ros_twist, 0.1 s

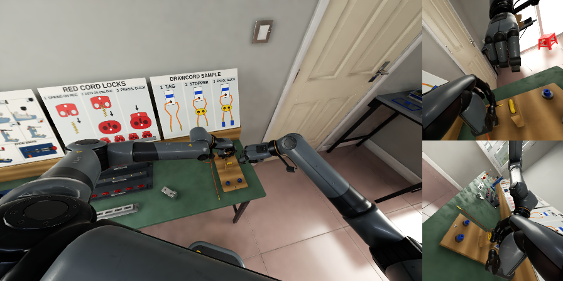R 516 -47 893, 17 24 -96, -24 95 20, 5, tips 17 31 108, 25 62 109, 6 43 74, -13 40 66. L 553 41 857, 0 -23 -97, -68 71 -17, 0, tips 17 -38 107, 24 -51 109, 6 -44 64, -13 -42 57. Base. Head 15 49. Camera 126 20 1454, 64 17 -75, 26 -97 0

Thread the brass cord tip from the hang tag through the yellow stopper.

right_twist: {linear: {x: -0.012, y: 0.040, z: -0.003}, angular: {x: 0.11, y: -0.49, z: 0.56}}
right_gripper: {position: 0.005}
right_thumb: {thumb_x: 0.000, thumb_y: 0.000, thumb_z: 0.000}
right_index: {index_x: 0.000, index_y: 0.000, index_z: 0.000}
right_middle: {middle_x: 0.000, middle_y: 0.000, middle_z: 0.000}
right_ring: {ring_x: 0.000, ring_y: 0.000, ring_z: 0.000}
left_twist: {linear: {x: 0.000, y: 0.000, z: 0.000}, angular: {x: 0.00, y: 0.00, z: 0.00}}
left_gripper: {position: 0.000}
left_thumb: {thumb_x: 0.000, thumb_y: 0.000, thumb_z: 0.000}
left_index: {index_x: 0.000, index_y: 0.000, index_z: 0.000}
left_middle: {middle_x: 0.000, middle_y: 0.000, middle_z: 0.000}
left_ring: {ring_x: 0.000, ring_y: 0.000, ring_z: 0.000}
cmd_vel: {linear: {x: 0.000, y: 0.000}, angular: {z: 0.00}}
head: {pan: 0.00, tilt: 0.00}
